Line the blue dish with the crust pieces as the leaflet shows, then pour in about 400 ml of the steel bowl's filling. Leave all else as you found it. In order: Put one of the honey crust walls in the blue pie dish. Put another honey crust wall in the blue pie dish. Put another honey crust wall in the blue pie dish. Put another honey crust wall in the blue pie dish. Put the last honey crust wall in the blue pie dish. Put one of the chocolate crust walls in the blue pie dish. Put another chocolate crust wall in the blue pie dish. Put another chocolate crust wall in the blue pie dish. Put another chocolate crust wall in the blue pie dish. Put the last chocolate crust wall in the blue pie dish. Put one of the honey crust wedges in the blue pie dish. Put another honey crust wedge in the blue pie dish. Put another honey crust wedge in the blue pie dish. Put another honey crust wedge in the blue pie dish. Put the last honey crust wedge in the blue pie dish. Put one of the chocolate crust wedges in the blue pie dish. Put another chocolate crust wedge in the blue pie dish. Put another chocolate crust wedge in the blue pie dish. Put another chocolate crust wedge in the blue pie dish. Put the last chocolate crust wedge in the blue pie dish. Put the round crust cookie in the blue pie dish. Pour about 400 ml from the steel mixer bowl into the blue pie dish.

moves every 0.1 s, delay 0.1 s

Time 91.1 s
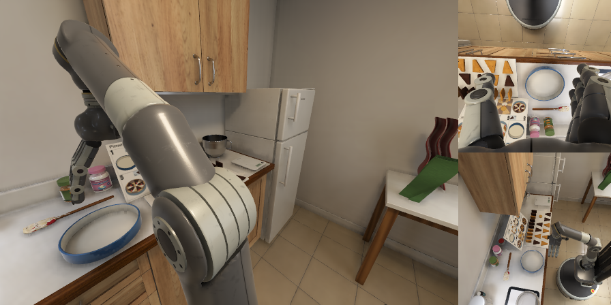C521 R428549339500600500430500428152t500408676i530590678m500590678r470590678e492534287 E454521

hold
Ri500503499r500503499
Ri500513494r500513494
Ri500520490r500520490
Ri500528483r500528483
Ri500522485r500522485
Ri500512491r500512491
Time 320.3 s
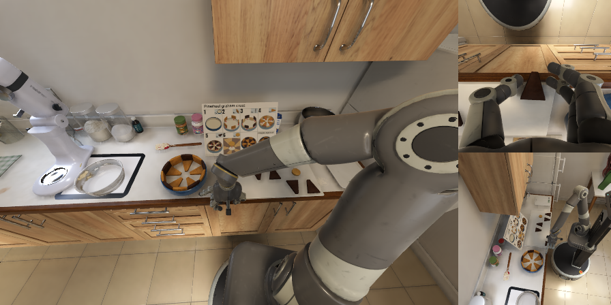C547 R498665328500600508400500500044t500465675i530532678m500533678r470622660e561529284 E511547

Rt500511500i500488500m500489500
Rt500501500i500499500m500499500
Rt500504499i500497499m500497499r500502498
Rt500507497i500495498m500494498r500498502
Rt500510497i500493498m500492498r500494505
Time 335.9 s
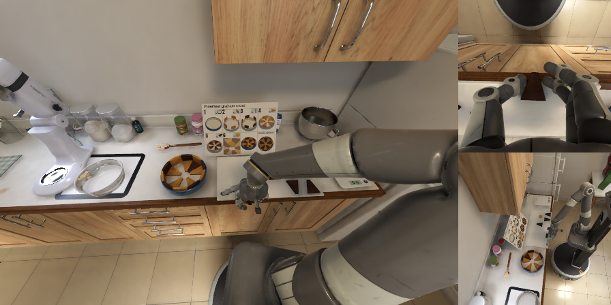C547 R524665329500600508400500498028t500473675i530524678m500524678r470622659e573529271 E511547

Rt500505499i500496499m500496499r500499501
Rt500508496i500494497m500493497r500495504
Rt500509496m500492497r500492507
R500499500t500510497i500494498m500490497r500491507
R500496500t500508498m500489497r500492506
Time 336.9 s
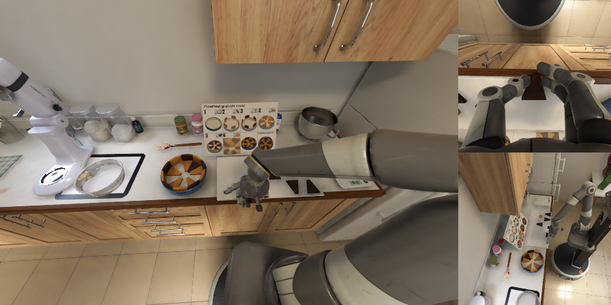C547 R524659329500600508400500498020t500479675i530512675m500523678r470608670e578530267 E511547

R500494500r500498501
Ri500499500r500497502
Rm500485495r500496502
hold
Rr500506496
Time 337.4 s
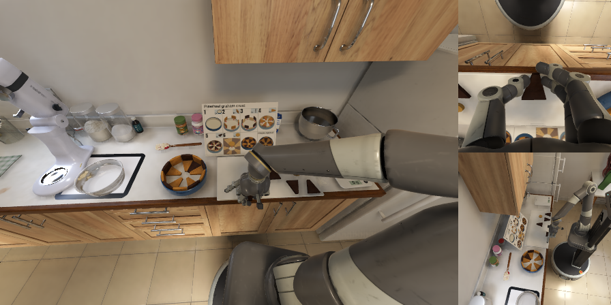C547 R524655329500600508400500498020t500479675i530510675m500523678r470603673e580530265 E511547

hold
Rr500508495
Rr500508495
Rr500508495
Rr500507495
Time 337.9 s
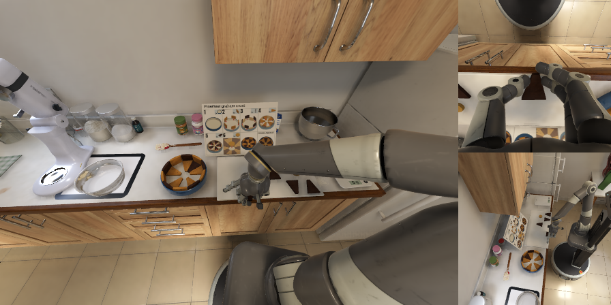C547 R524655329500600508400500498020t500479675i530510675m500523678r470614666e580530265 E511547

Rr500503498
hold
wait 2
R496489502500502500500
R491480504499506500500
R481485509498514501500
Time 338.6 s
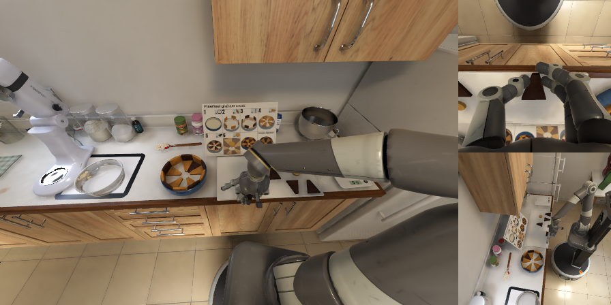C547 R523652330500600508400500501020t500479675i530510675m500523678r470618663e581530264 E511547

R471495514498521501500
R468498515498522501500e445486509
R475498511498517501500e452490502
R484499508499512502500e465494500
R487500507500510502500e477497501
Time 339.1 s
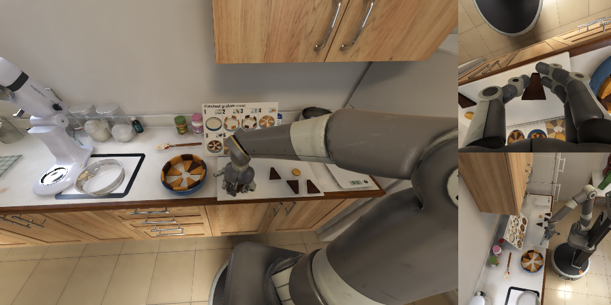C547 R509649336501600504406500534020t500479675i530510675m500523678r470618663e559525268 E511547

R487500507500509501500e488500507
R486499507500509501500e499503513
R487500507499510501500e505504517
R487500507499510502500e507505520
R480500510500513502500e510508527
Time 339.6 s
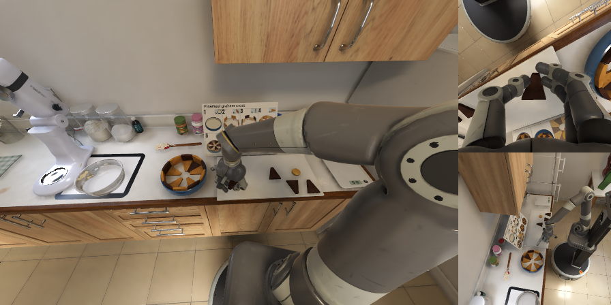C547 R502649340500600502414499551020t500479675i530510675m500523678r470618663e554525273 E511547

R473500513500519502500e510513537
R468501515499523502500e507516541
R464500517499526503500e498515537
R461499518499528504500e487512531
R458499519500530504500e479511526
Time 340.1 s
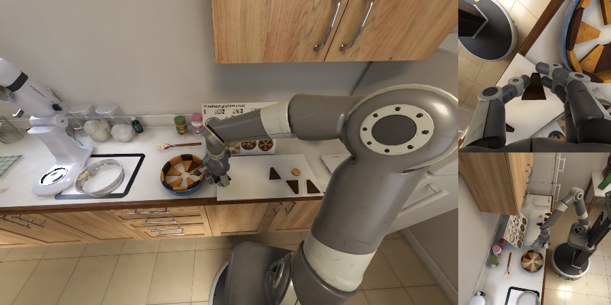C547 R485649348496600501443497582020t500479675i530510675m500523678r470618663e557532292 E511547

R453500521501533504500e474511524
R451500522501535505500e470512522
R451499522502535505500e469511518
R456499520502532504500
R466500515502525503500
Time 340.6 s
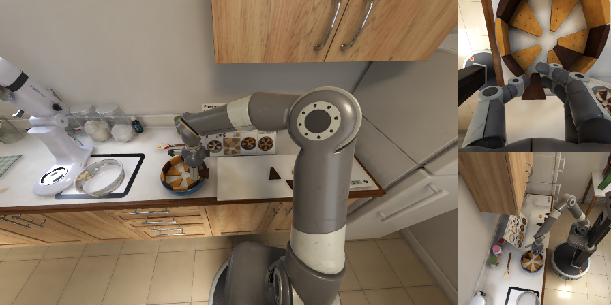C547 R459649360492600505504495600020t500479675i530510675m500523678r470618663e542539306 E511547

R477501510502517503500
R488501506502509502500
R496502503502503501500
R499501501501501501500
hold
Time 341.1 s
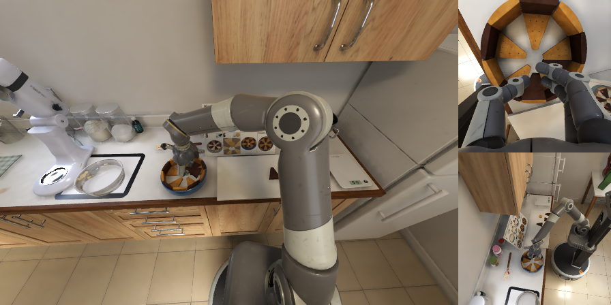C547 R449651364491599509527493596020t500479675i530510675m500523678r470618663e533542310 E511547

hold
hold
R500503500
R500507501
R501512501
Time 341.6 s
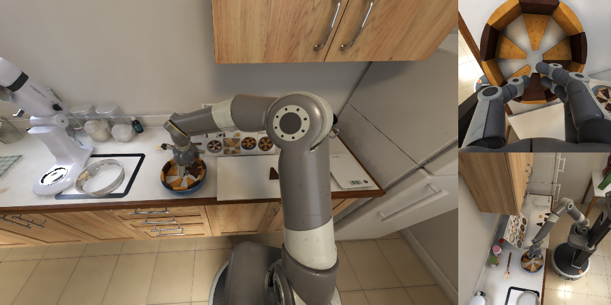C547 R449651364490599509527493596020t500479675i530510675m500523678r470618663e533542310 E511547

R501516500
R502516499
R503514498
R504511499
R503509500
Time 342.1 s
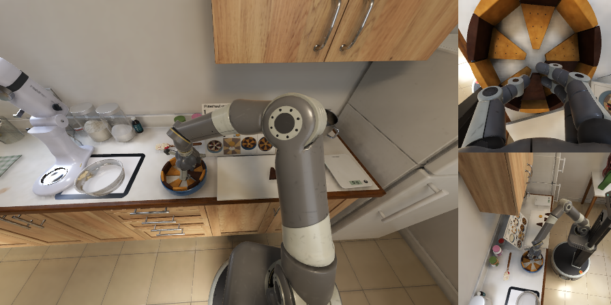C547 R450660364491599509527494596020t500479675i530510675m500523678r470618663e532544313 E511547

R502506500
R501504499
hold
R501500500
R501500500
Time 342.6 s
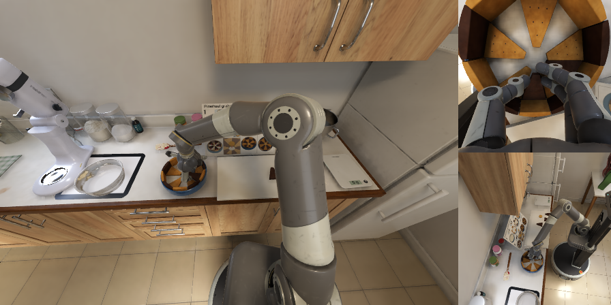C547 R451662364490599509527494596020t500479675i530510675m500523678r470618663e532545314 E511547

hold
hold
Rt500504499m500492498r500501499
Rt500501500m500499500r500499500
Rt500498500i500502500m500501500r500500501
Rt500497500i500503500m500502500
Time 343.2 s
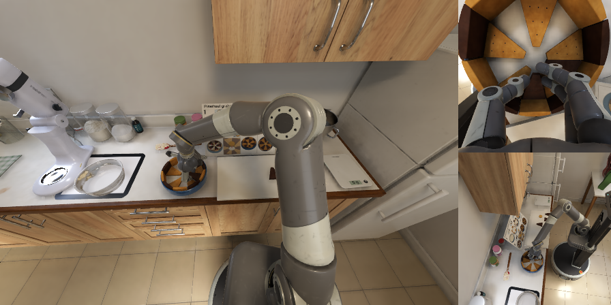C547 R451662364490599509527494596022t500479675i530510675m500524679r470617663e532545313 E511547

Rt500496500i500505500m500503499
Rt500491500i500513501m500507499r500502498
Rt500489500i500514502m500506499r500505496
Rt500489501i500512503m500503500r500506495
Rt500491501i500507502
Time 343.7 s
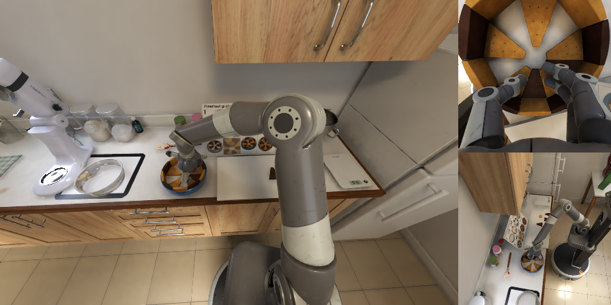C547 R451662364490599509527494596037t500470675i530524676m500530678r470621660e532545313 E511547

Rt500493501i500504501m500499500
R500495500t500494501r500502499
R500485500e504496496
R506474499500499499500t500502501e509491491
R515469499500496499500t500505500
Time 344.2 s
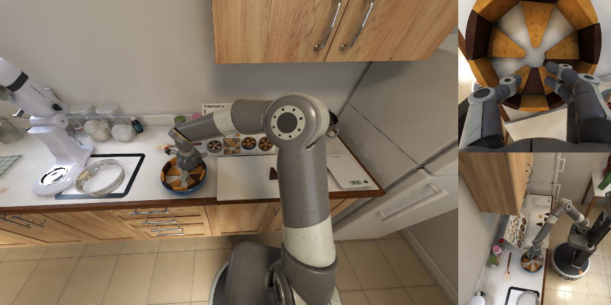C547 R452657364491599509527493596044t500462676i530529678m500530678r470624657e533544312 E511547

R530475498499491499500
R547488497499486499500t500504500r500501499
R558497498499483499500
R561500497498482498500e535491483
R560501497498482498500r500502498e533494483
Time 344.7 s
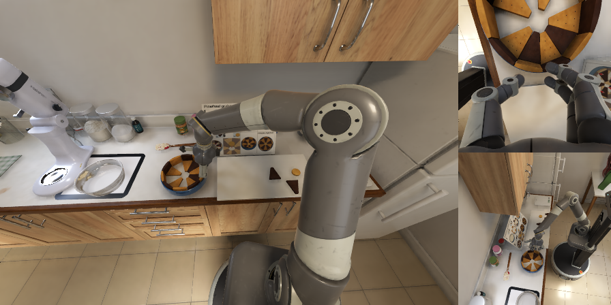C547 R474649362490599507504493600038t500468676i530529678m500530678r470623658e546536302 E511547

R560501497498482498500e529494481
R560500497498482498500e526494480
R560500497499483498500e525495481
R560500497499483497500e523496481
R560500497499482497500e521498481
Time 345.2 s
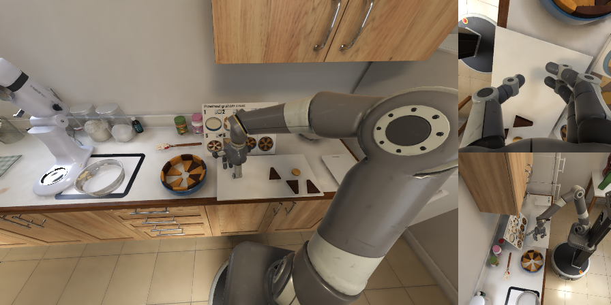C547 R508649361492600502469495595038t500468676i530529678m500530678r470623659e563532290 E511547

R560500497499482497500e520499482
R560500497499483497500
R560500496499483498500
R559500496500482498500
R559500497500482497500e521504485
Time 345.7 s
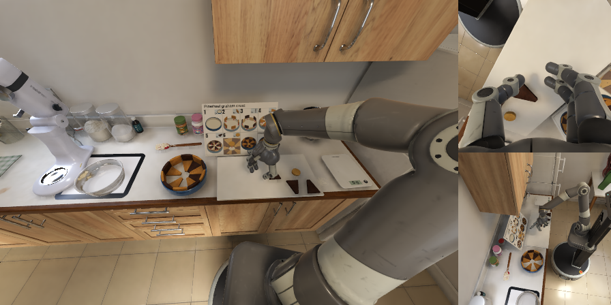C547 R542649359495600500439497579038t500468676i530529678m500530678r470623659e574531279 E511547

R559501497500482497500
R559501497500483498500
R559500497500483497500
R550503497500485497500
R535511498500490498500
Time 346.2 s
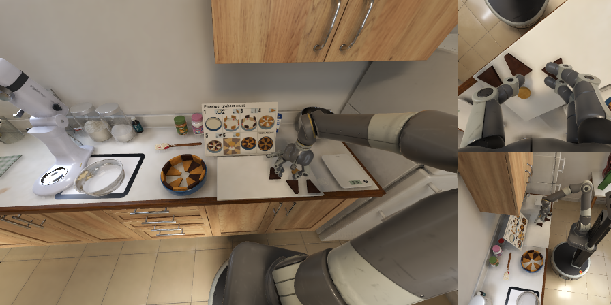C547 R574649357499600500416499554038t500468676i530529678m500530678r470623659e586534271 E511547

R520514499500494499500
R508511500
R502506500
hold
hold
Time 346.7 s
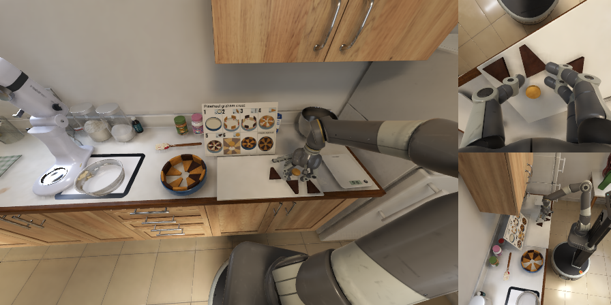C547 R582654356500600500412500547038t500468676i530529678m500530678r470623659e592537271 E511547

hold
R499503500t500492500i500509501m500508500
R500507500t500491500m500509500
R501510500i500508500
R501512500
R500513500m500501500e507505505
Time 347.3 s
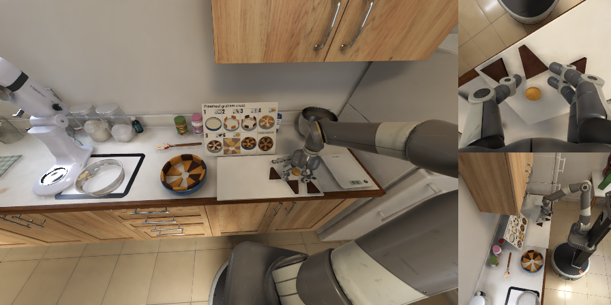C547 R582657356500600500412500547053t500461676i530537678m500538678r470623659e593538272 E511547

R500512500e507505504
R500510500e505504503
R500507500e502502502
R500504500e501501501
Re501500500
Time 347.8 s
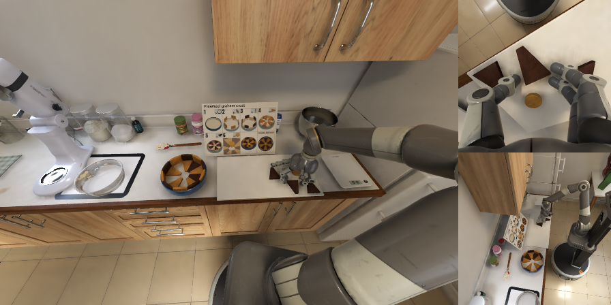C547 R582663356500600500412500547055t500460676i530538678m500539678r470623659e596540274 E511547

hold
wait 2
R500500500t500509500i500492500m500492500r500502498
Rt500502500i500499500m500499500
Rt500504499i500498500m500497500r500499501
Rt500504499i500498500m500497500r500497502
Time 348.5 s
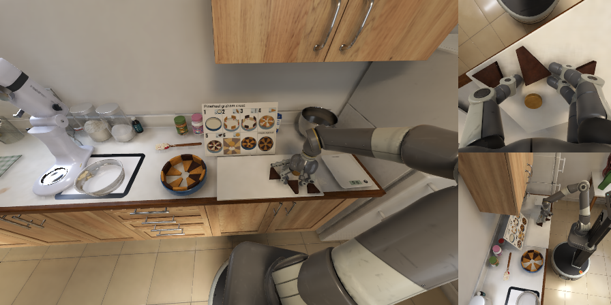C547 R582663356500600500412500547048t500463676i530534678m500535678r470622659e596540275 E511547

Rr500497503
Rr500497502
Rt500503500i500498500r500495504
Ri500498500m500498500
Ri500498500r500495504
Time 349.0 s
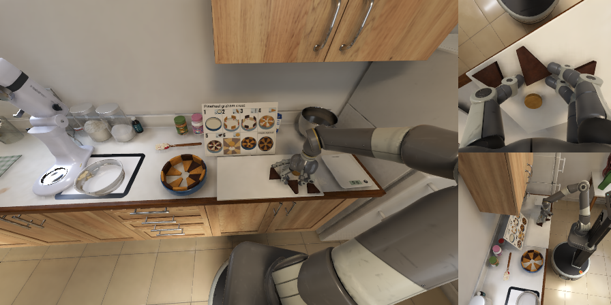C547 R582664356500600500412500547041t500467675i530532678m500532678r470616664e596540275 E511547

Rt500502500i500497500r500497502
R499500497500501499500m500498500r500499501
R498500491500502499500t500503500
R496500485500503500500
R495501480500505500500i500497499r500502498
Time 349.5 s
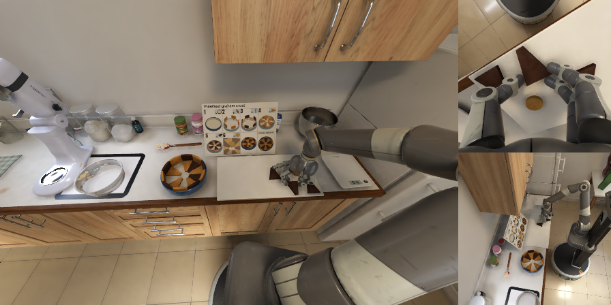C547 R582663354501600500413501549038t500468676i530531678m500530678r470614666e595539273 E511547

R495501480500505500500t500503499m500498499
R496500484500504500500
R498501490r500498501
R499500495500501500500m500499500r500496503
R499500497
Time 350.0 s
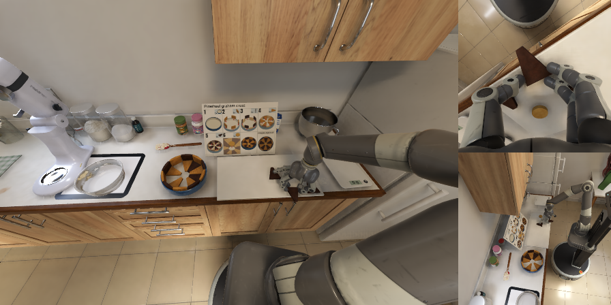C547 R580664346501600500416500555037t500469676i530531678m500529678r470614665e589535267 E511547

hold
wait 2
Rt500501500i500498500
R500499500t500499500i500499500m500499500
R500495500t500498500i500502500m500502500
R500492500t500497500i500503500m500503500
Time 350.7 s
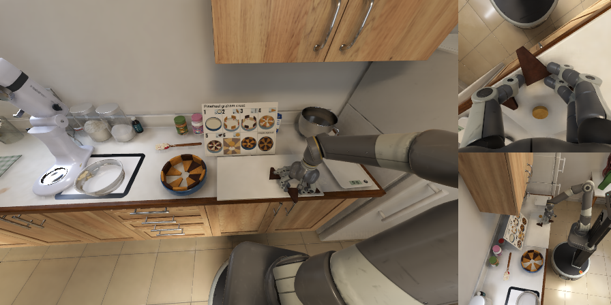C547 R579663345501600500416500555038t500468676i530531678m500529678r470611668e589535267 E511547

R500492497500496500500t500497500r500502499
R499494492501490500500i500501500m500503500r500507495e500498487
R498497484502480499500r500509493e500497479
R497500478504472498500t500499500r500506495e500498472
R496502477504469499500r500505496
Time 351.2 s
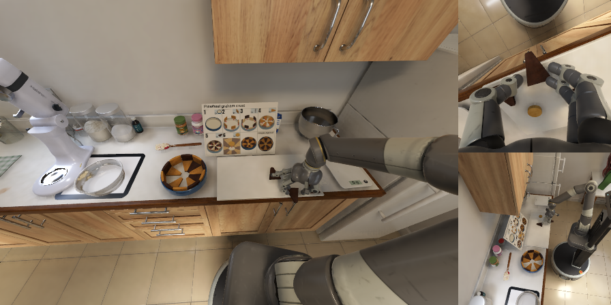C547 R579660340501600503406500534045t500465676i530534678m500533678r470618663e587533260 E511547

R497505478503471500500r500505496
R498509486502482500500r500505496
R499512495501494500500r500504496
R499510500500499500500
R500505501r500503497
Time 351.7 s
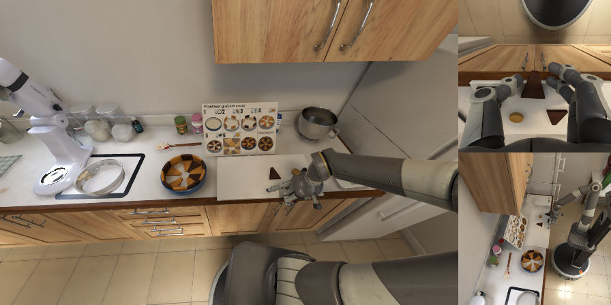C547 R578664332500600508400500500045t500465676i530534678m500533678r470622659e591535250 E511547

Rr500503497
hold
hold
Rt500508500i500492500m500492500
Rt500512500i500488500m500488500
Rt500512500i500488500m500488500
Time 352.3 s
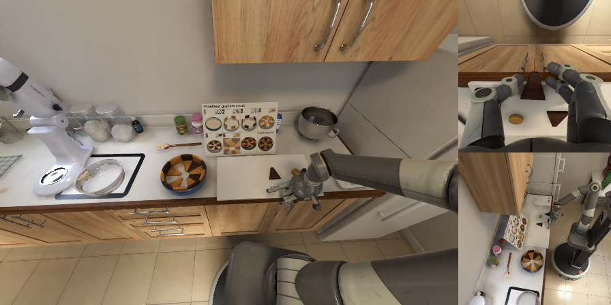C547 R577665333500600508400500500039t500468676i530530678m500530678r470620661e591535251 E511547

Rt500504500i500497500m500497500
Rt500504499i500497499m500497499r500503497
Rt500507497i500496498m500494498r500499500
Rt500510496i500492497m500491497r500496503
Ri500494498r500494505
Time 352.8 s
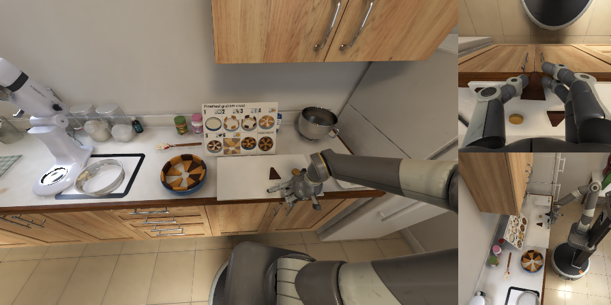C547 R577665333500600508400500500023t500476675i530520677m500523678r470617664e591535251 E511547

R500498500t500509497i500495499m500490497r500495503
R500495500t500508498r500497502
R500491499m500489497r500497502
R500485499t500508498i500498500m500488497r500493504
R500481500t500509497m500487496r500494503
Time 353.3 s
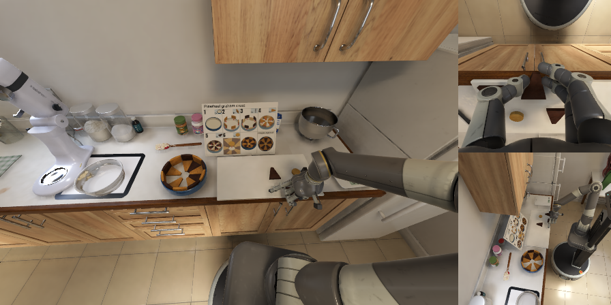C547 R577662332500600508400500500022t500478675i530514675m500524678r470609669e591534249 E511547

R500481500r500496502
R500487500i500499500m500486496r500495503
R500495500i500499500r500494503
R500499501
hold
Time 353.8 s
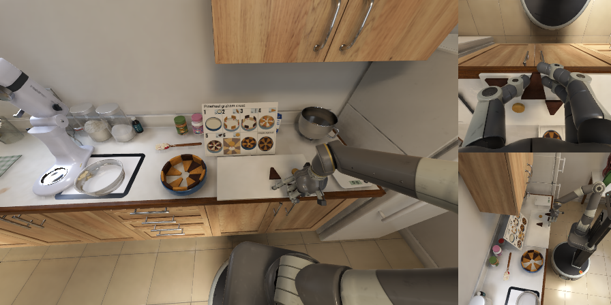C547 R577655332500600508400500500021t500479675i530512675m500524678r470599674e590534243 E511547

Rt500509497i500499500r500497501
Rr500508496
Rr500508496
Rm500485495r500508496
Rr500508495
Rr500508495
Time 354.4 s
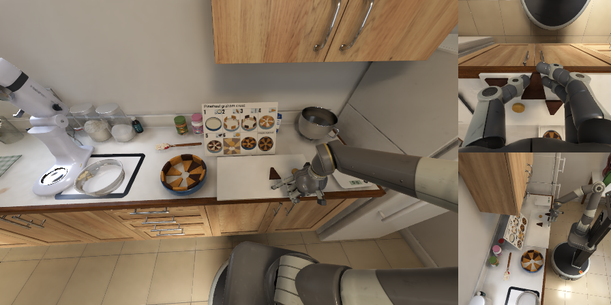C547 R577655333500600508400500500021t500479675i530511675m500524679r470605672e590534244 E511547

Rr500508495
Rr500508495
Rr500507494
hold
hold
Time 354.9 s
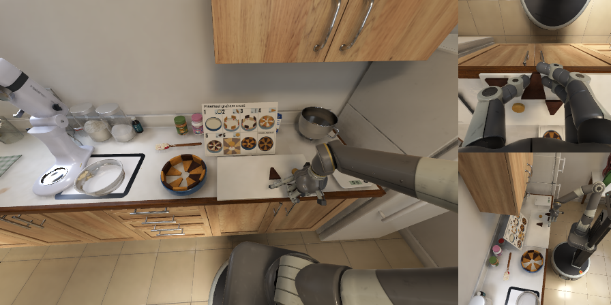C547 R577655333500600508400500500021t500479675i530511675m500524679r470617664e590534244 E511547

R496489501500499500500
R489480503499498500500
R472485508499496500500
R455494514498494501500e490493525
R448499517497493501500e485491534
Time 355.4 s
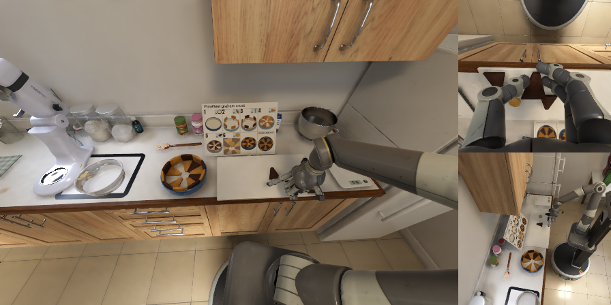C547 R571649335500600508400500497021t500479675i530511675m500524679r470614666e589534244 E511547

R448500516498493501500e482492535
R453500513498493501500e478491531
R458499512498494501500e479493527
R461500512499494502500e484497525
R464500512499494502500e488500525
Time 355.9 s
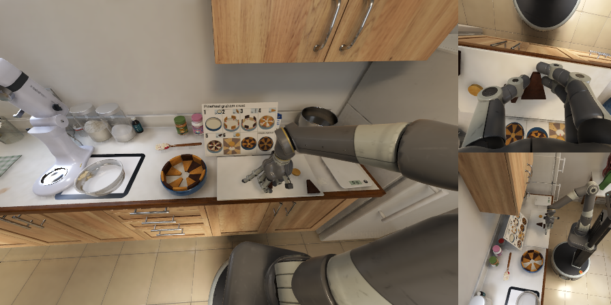C547 R545649342499600502401499484021t500479675i530511675m500524679r470614666e577529262 E511547

R465500511499495501500e495503526
R464500511499495501500e506509530
R464500511499495501500e506510532
R464500511498495501500
R462500512498494501500
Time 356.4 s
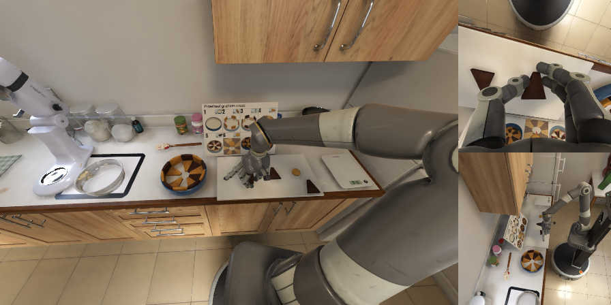C547 R524649348497600499403497474021t500479675i530511675m500524679r470614666e575531278 E511547

R459500513499494501500
R458500513499494500500
R455499513498494500500
R452500514498493501500
R450500516499493501500
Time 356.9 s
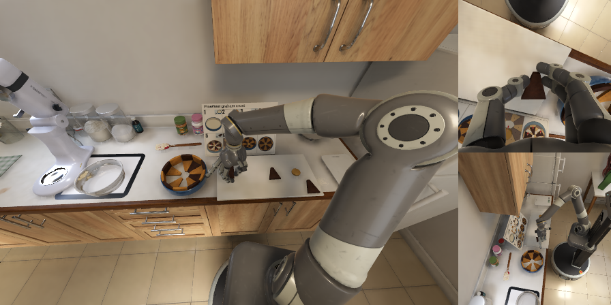C547 R501649355498600494407496463021t500479675i530511675m500524679r470614666e568538299 E511547

R448500516499493500500
R446500516498492500500e469524538
R445500516498492501500e466527535
R446500516498492501500e460526530
R446499516498492500500e456526525
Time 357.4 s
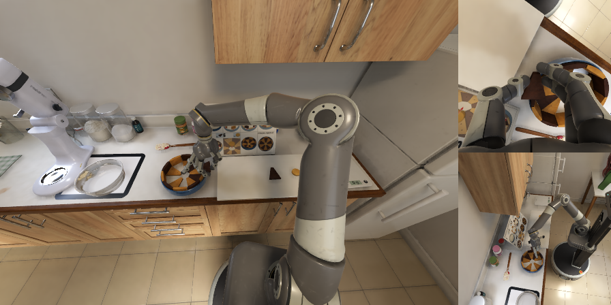C547 R471649364499599489413494450021t500479675i530511675m500524679r470614666e551550320 E511547

R446500516499493500500e452527521
R448501516499493500500e451528516
R454500514499493500500e454527511
R465501510500495500500
R478502506500497500500
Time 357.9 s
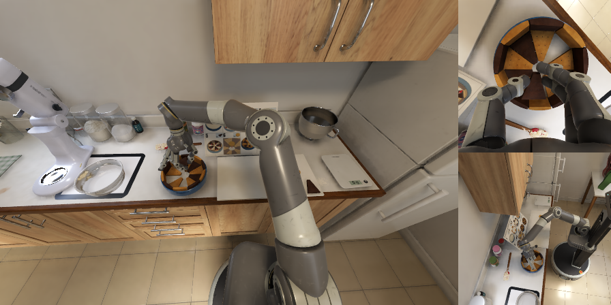C547 R443649373502599485421492439021t500479675i530511675m500524679r470614666e524566331 E511547

R490502503
R497502502
R500501501501500501500
hold
hold
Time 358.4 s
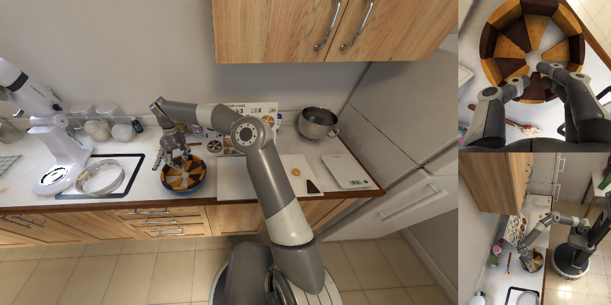C547 R436651374502599485423492436021t500479675i530511675m500524679r470614666e517571331 E511547

hold
R501503501
R501507500500500501500
R501512500
R500516500
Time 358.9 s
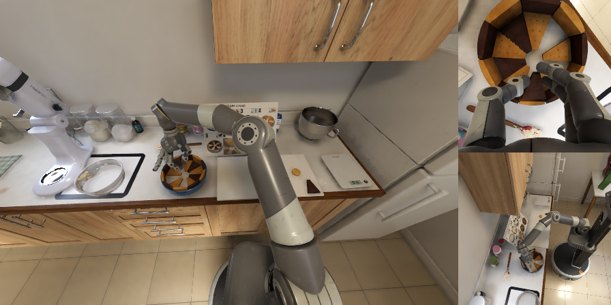C547 R436653375501599485423491436021t500479675i530511675m500524679r470614666e518571332 E511547

R498516501
R498514502
R498511503
R499509502
R500506501
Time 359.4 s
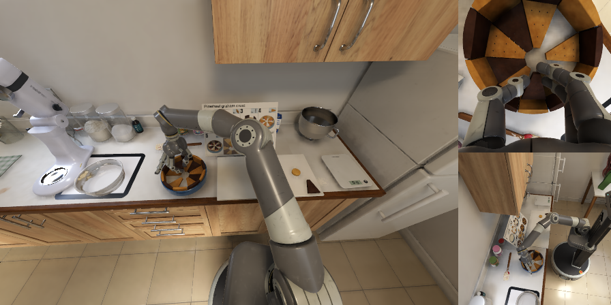C547 R435661376501599485423491436021t500479675i530511675m500524679r470614666e517575334 E511547

R500503500
R500501500
R499500501
R499500501
hold
